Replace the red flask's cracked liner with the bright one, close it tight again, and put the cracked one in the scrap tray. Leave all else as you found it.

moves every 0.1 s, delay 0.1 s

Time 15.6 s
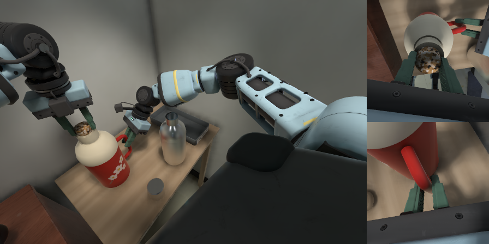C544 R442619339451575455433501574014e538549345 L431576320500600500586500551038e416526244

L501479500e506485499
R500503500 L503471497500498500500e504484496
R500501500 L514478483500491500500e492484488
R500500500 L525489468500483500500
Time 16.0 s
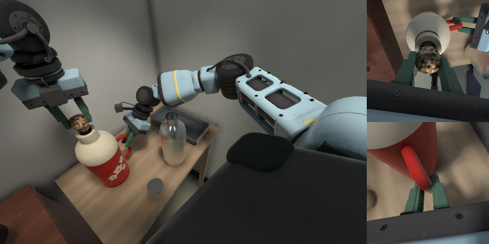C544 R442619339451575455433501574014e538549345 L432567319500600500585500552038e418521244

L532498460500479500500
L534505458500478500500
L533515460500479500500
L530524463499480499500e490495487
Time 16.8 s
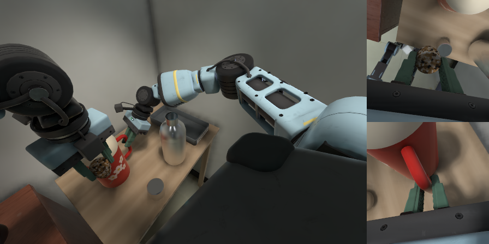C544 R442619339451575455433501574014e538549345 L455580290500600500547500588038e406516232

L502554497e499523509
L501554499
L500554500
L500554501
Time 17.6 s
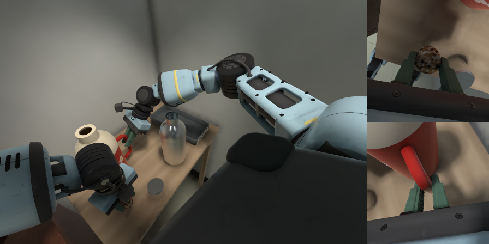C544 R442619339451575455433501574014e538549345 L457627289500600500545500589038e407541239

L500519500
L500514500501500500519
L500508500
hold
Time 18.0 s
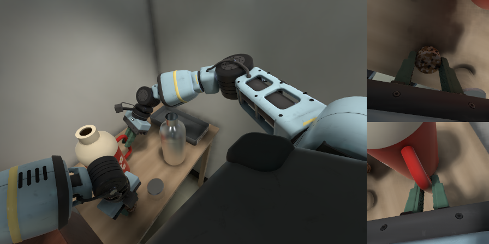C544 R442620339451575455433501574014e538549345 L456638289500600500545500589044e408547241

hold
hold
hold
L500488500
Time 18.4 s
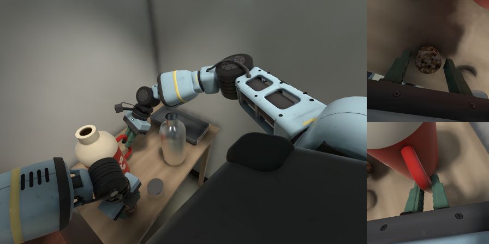C544 R442620339451575455433501574014e538549345 L457638289500600501545500589057e408547241

L500473500500500500507
L500459500
L500451500499500500508
L499446500e497466492
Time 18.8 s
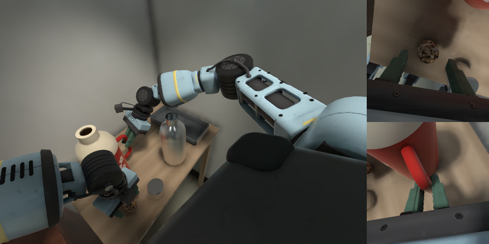C544 R442620339451575455433501574014e538549345 L457628289500600501545499589064e406541239

L500445500500500500505
L500445500
L500446500499500500504
L498446502499501500500
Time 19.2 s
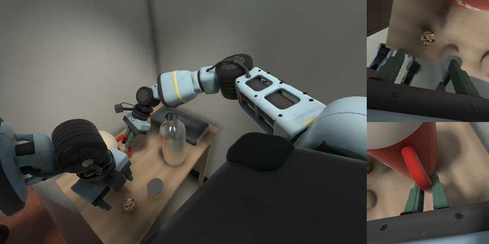C544 R442620339451575455433501574014e538549345 L457603289500600501545500589074e405527235

L496448505500504500504e503474491
L491452511500510500500
L485459519500517500500
L478475528500526500500
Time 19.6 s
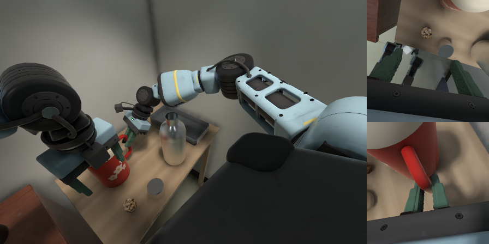C544 R442619339451575455433501574014e538549345 L455580291500600500552500586082e406516232

L473492534500532500500
L469500538500536500500
L469502538500536500500
L471503535500533501500
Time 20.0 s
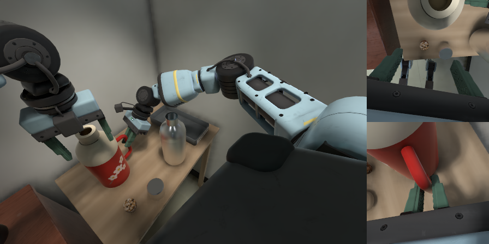C544 R442619339451575455433501574014e538549345 L444573305501600500584500554082e409520236

L476503529501528501500
L482502522501521501500
L488501514501513501500
L495501507500507500500
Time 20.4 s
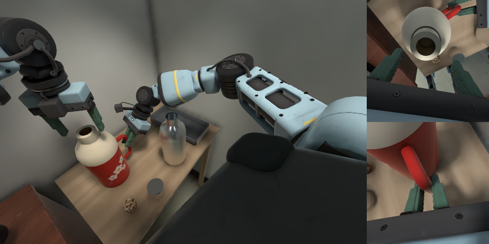C544 R442619339451575455433501574014e538549345 L433574318500600500599500515082e415526243

L498501502500502500500
hold
hold
L500509501500500500497
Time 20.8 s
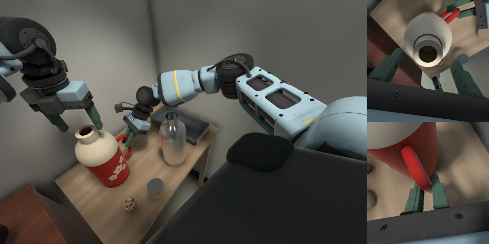C544 R442619339451575455433501574014e538549345 L432574320500600500600500509082e416526244

L500518501500500500486
L500521500
L499519500
L499512500e499502500
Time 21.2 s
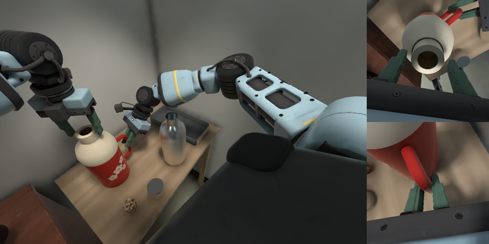C544 R442619339451575455433501574014e538549345 L432580320500600500600500509068e415529244

L500504500
hold
L500500500500500500471
hold
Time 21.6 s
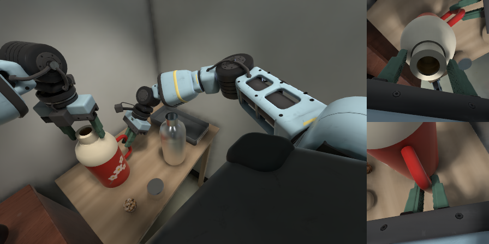C544 R442619339451575455433501574014e538549345 L431583320500600500600500509068e415530244

hold
hold
hold
hold
L500500500500490500500
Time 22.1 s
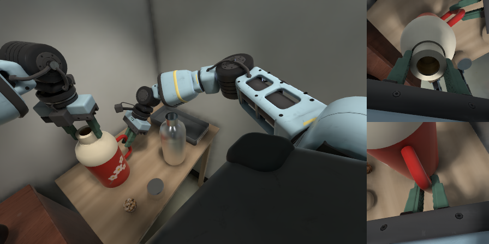C544 R442619339451575455433501574014e538549345 L431583320500600500600500509052e415530244

L500500500500480500500
L500500500500474500500
L500500500500470500500
L499500500500458500500
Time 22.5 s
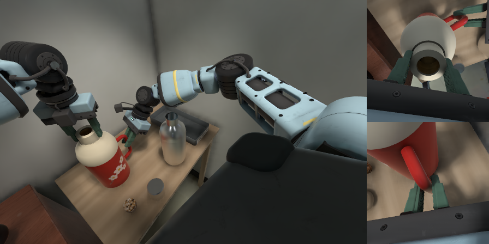C544 R442619339451575455432501574014e538549345 L432583320500600500595500531051e415530244

L499499500500447500500
L499499500500443501500
L499500500500444501500
L498500500500444500500e503493499
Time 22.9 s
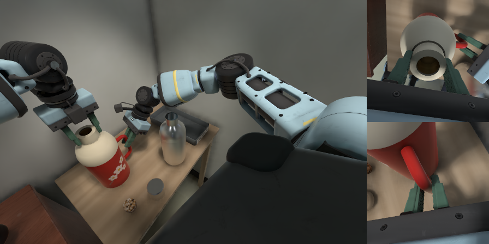C544 R442619338451575455433501574014e538549345 L432583320500600500551500586051e415529244

L498500499500445501500
L498500499500445501500
L498500499499445501500
L498500499499445500500
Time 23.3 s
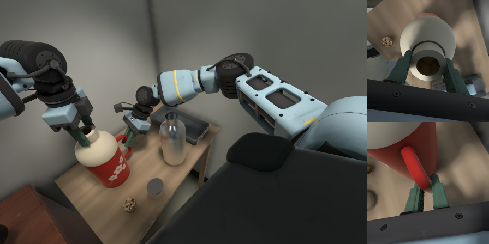C544 R442619338451575455433500574014e538549345 L432583320500600501471499596051e416526244

L499500499499445501500
L499500499499444500500e505491501
L499500498499444500500
L499500498499444500500
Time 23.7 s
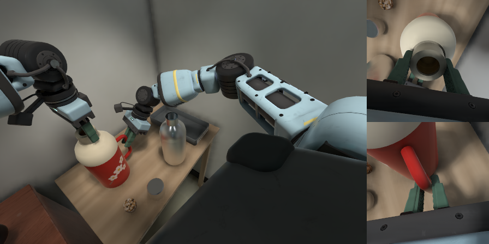C544 R442619338451575455433501574014e538549345 L432583320500600501410500543051e417523244

L499500498499445500500
L499500498499445500500
L500500498499445500500
L500500499499445500500
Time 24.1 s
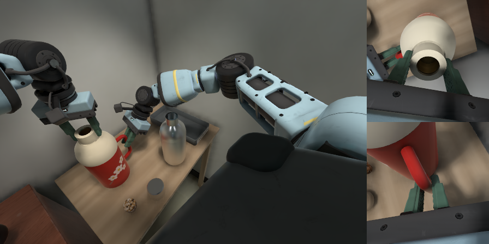C544 R442619338451575455433500574014e538549345 L431583320500600501408500462051e418520244

L500500499499447500500
L500500499499455500500e506492499
L500500499500468500515
L501500499500483500500
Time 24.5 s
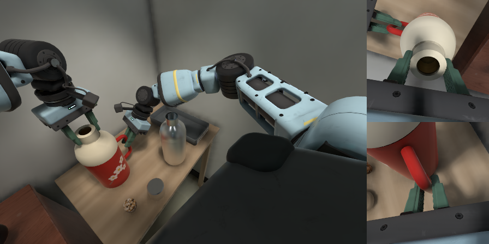C544 R442619338451575455433501574014e538549345 L431582320500600500460500408051e421517244

hold
L500500500499502500500
L500500500499506500500
L500500500500512500500
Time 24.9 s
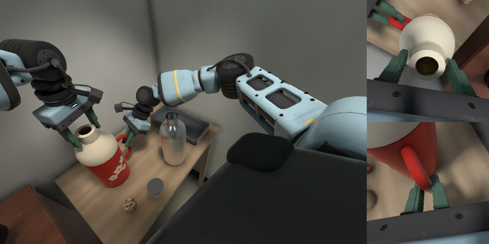C544 R442619338451575455433501574014e538549345 L431582320500600500473500404066e421516244

L500500500500519500500
L500500500500533500500
L500500500500547499500
L500500500500554499500
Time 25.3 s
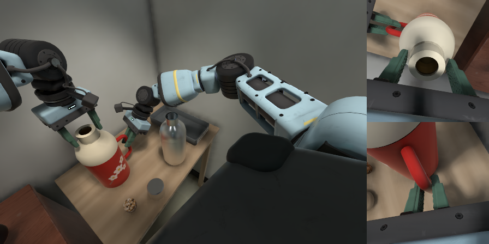C544 R442619338451575455433501574014e538549345 L431582320499600500444500417066e420518244

L500501500500555500500
L501500500500555500500e498504500
L501500500500555500500
L500500501500554500500
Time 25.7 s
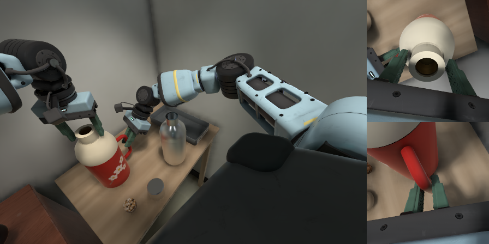C544 R442619338451575455433501574014e538549345 L431582320500600500401500485066e418521244

L499501500500555500500
L500500500500555500500
L500500500500555500500
L500500500500554500500
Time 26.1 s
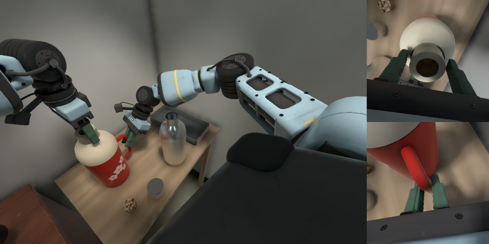C544 R442619338451575455433501574014e538549345 L431582320500600500422500563066e417524244

L500500500500554500500e498504500
L501500500500555500500
L500500500500555500500
L500500500499555500500
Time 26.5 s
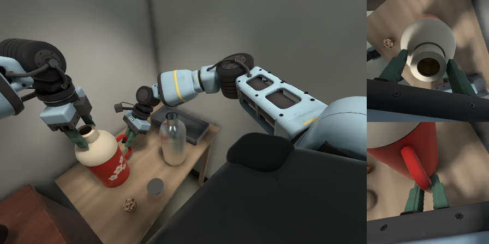C544 R442619338451575455433501574014e538549345 L431582320499600500494500600066e416526244

L500500500499555500500
L501500501500555500500e500503501
L500500501500555500500
L500500500500555500500
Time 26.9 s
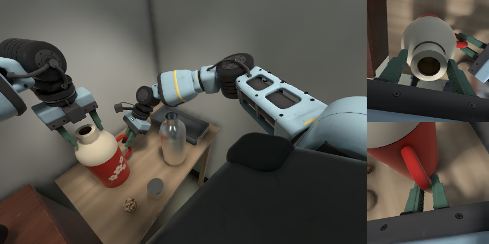C544 R442619338451575455433501574014e538549345 L431582320500600500570500571066e415529244

L500501500500552500474
L499500500500532500500
L500500500
L500500500500498500500
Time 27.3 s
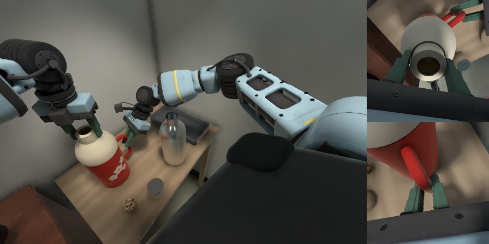C544 R442619338451575455433501574014e538549345 L431582320500600500599500511052e415530244

L500500500500493500500
L500500500500488500500
L500500500500482500500
L500500500500467500500e501494500
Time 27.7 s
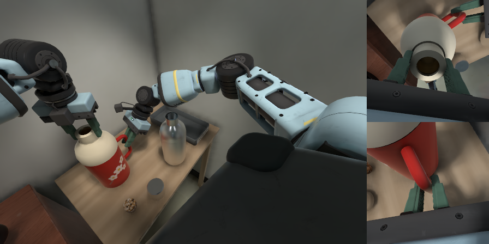C544 R442619338451575455433501574014e538549345 L432582320500600500598500520051e415530244

L499500499500452500500
L499500499500446500500
L499500500500446500500
L499500500500445500500
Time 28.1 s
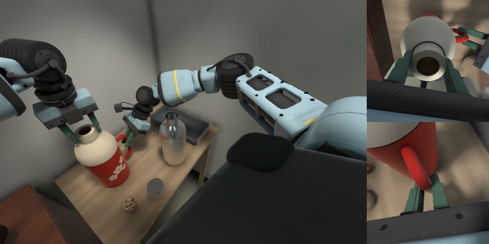C544 R442619338451575455433501574014e538549345 L432582320500600500567500574051e415528244

L499500499500444500500
L499500499500444500500e502491499
L499500499500445500500
L499500500500444500500
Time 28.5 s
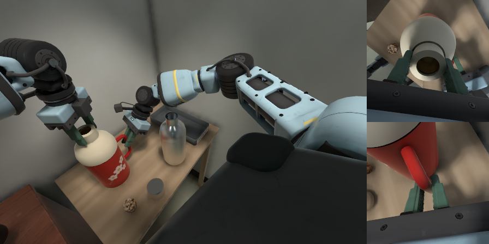C544 R442619338451575455433500574014e538549345 L431583320500600500490500600051e416526244

L500500500500445500500
L499500499500445500500
L499500499500445500500
L499500499500445500500
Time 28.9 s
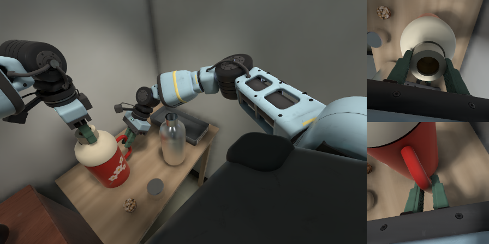C544 R442620339451575455433500574014e537549345 L431583320500600500420500560051e416524244

L499500499499445501500
L499500499499445501500e506491500
L499500499500445500500
L500500498500444501500
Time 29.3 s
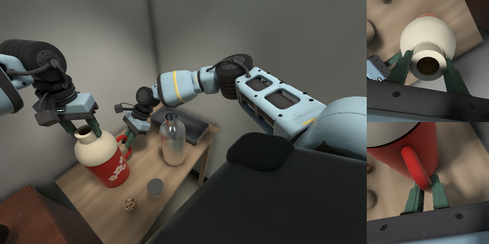C544 R442619338451575455433501574014e538549345 L431582320500600500402500481051e418521244

L500500499499445500500
L499500499499446500500
L500500499499448501500
L500500498499467501500
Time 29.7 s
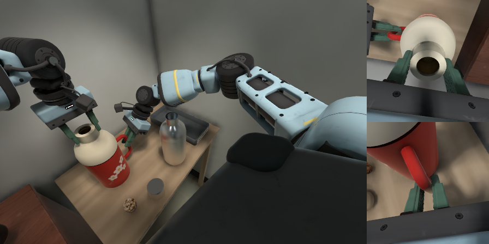C544 R442619338451575455433501574014e538549345 L432582320500600500448501415051e420518244

hold
hold
L499500499499500500500
L500500499499500500515
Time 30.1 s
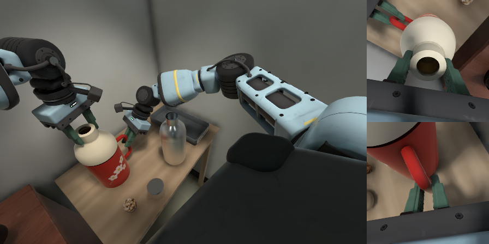C544 R442619338451575455433500574014e538549345 L432582320500600501475501403051e420517244

hold
L500500499500502500500
L500500500500504500500
L500500500500506500500
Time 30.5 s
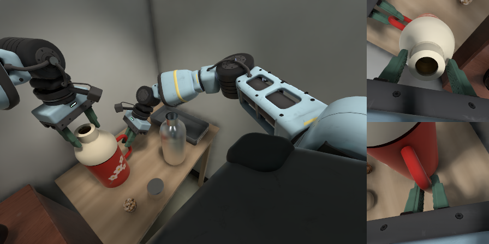C544 R442619339451575455433501574014e538549345 L431582320500600500474500403066e420517244

L500500500500511500500
L500500500500519500500e501499501
L500500500500534500500
L501500500500547500500
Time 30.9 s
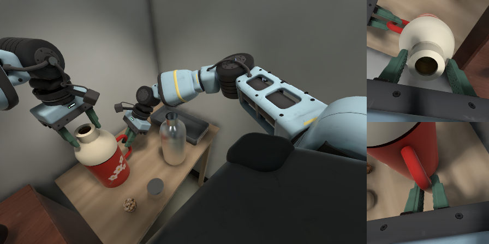C544 R442619339451575455433501574014e538549345 L431582320500600500457500409066e420517244

L500501500500554500500
L500500500500555500500
L500500500500555500500
L500500500500555500500
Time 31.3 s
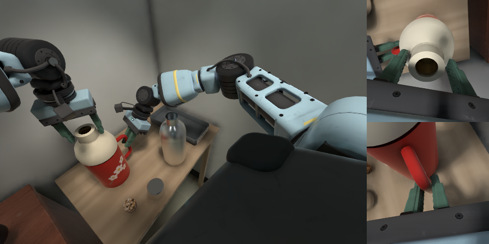C544 R442619338451575455433501574014e538549345 L431582320500600500407500464066e418520244

L500500500500555500500
L500500501500555500500
L500501500500554500500e499503501
L500500500500555500500
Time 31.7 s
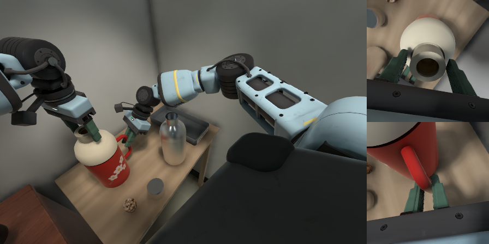C544 R442619339451575455433501574014e538549345 L431582320500600500411500545066e417524244

L500500500500555500500
L500500500500555500500
L500500500500555500500
L500500500500555500500
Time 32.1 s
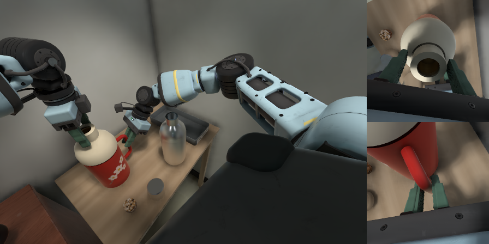C544 R442619338451575455433501574014e538549345 L431582320500600500474500596066e416526244

L501500500500555500500
L500500500499555500500
L500500500499554500500e501503501
L500501501500555500500
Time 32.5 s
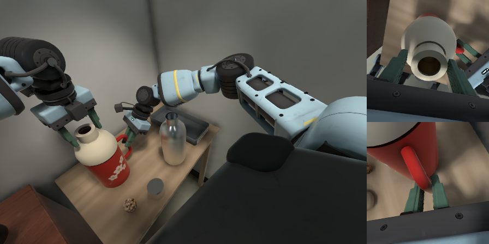C544 R442619339451575455433501574014e538549345 L431582320500600500554500584066e415528244

L500500500500555500500
L500500500500551500473
L500500500500531500500
hold
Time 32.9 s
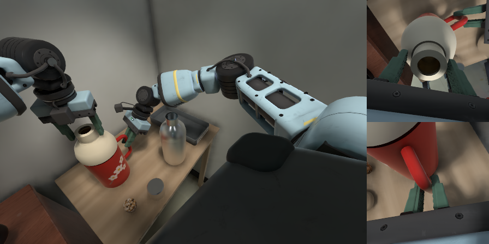C544 R442619339451575455433501574014e538549345 L431582320500600500598500519062e415530244

L500500500500498500500
L500500500500494500500
L500500500500489500500
L500500500500481500500
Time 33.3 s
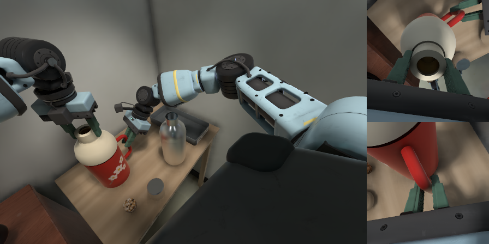C544 R442619338451575455433501574014e538549345 L431582320500600500599500514052e415530244

L500500500500466500500e501495500
L499500500500453500500
L499500500500447500500
L499500499500445500500
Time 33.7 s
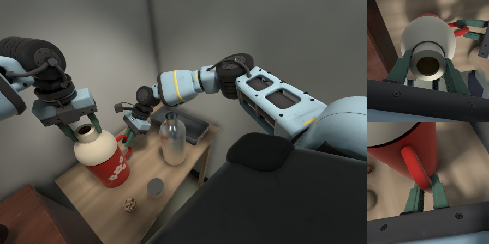C544 R442619338451575455433501574014e538549345 L432582320500600500581500559052e415529244

L499500499500445500500
L499500500500445500500e503492500
L499500500500445500500
L499500499500445500500
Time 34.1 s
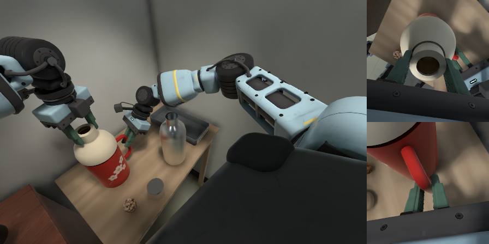C544 R442619338451575455433501574014e538549345 L432581320500600500511500599052e416526244

L499500499500445500500
L499500499500445500500
L499500499500445500500
L499500499499445500500
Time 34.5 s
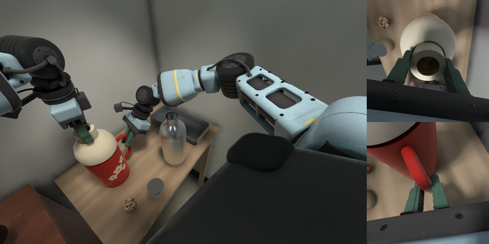C544 R442619338451575455433500574014e538549345 L432581320500600501434500575052e417524244

L499500499499445500500
L499500499499445500500e504492500
L500500498500445500500
L500500498499445500500
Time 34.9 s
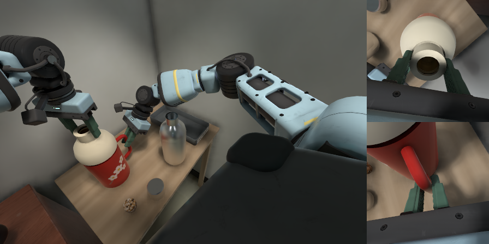C544 R442619338451575455433501574014e538549345 L431581320500600500400500502052e418522244

L500500499499445500500
L500500499499445500500
L500500499499445500500
L500500499499448500500e508490500
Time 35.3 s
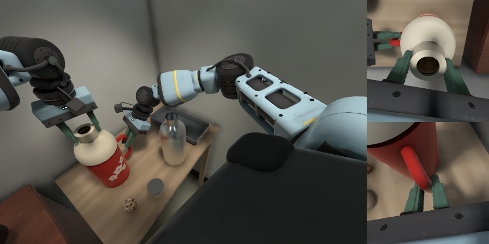C544 R442619338451575455433500574014e538549345 L431581320500600501432500427052e419519244

L500498499499468500500
L500496499
hold
L500498499500500500500
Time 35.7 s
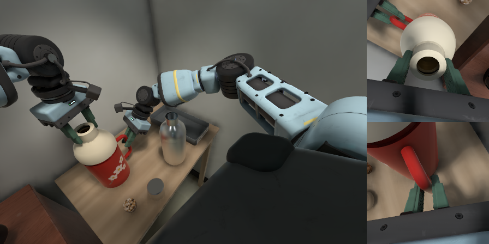C544 R442619338451575455433501574014e538549345 L431580320500600500475500403052e421516244

hold
hold
R500500500501500500530 L500490500
L500479500
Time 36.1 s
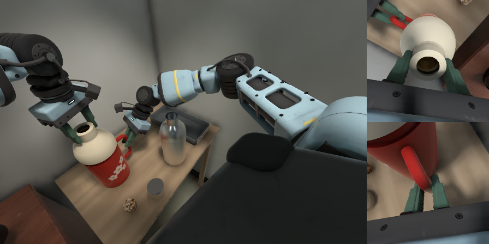C544 R442619338451575455433501574014e538549345 L431580320500600501475501403052e421515243

L500465500
L500456498
L497452492
R501498501 L493458483
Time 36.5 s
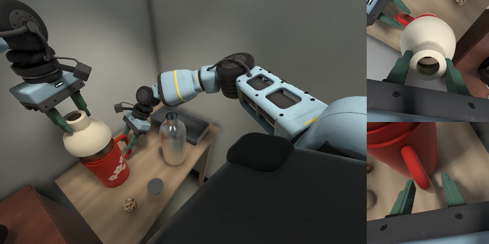C544 R442619338451575456433500574044e538549345 L431566319500600500475500403052e423510242

R506490505 L486473470
R511480509 L481489458
R513466508499503502503 L479497452
R512455501497506504509 L480499451499500500500
